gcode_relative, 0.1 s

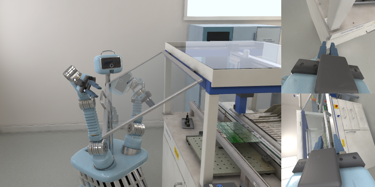R 357 -455 1106, 96 -4 -29, -29 -29 -91, 37. L 305 111 859, 69 19 -70, 26 -97 0, 16. Camera 1428 -1399 1506, -61 74 -28, 77 63 0

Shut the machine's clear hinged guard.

T1 G91 G1 X1.1 Y-0.1 Z0.6
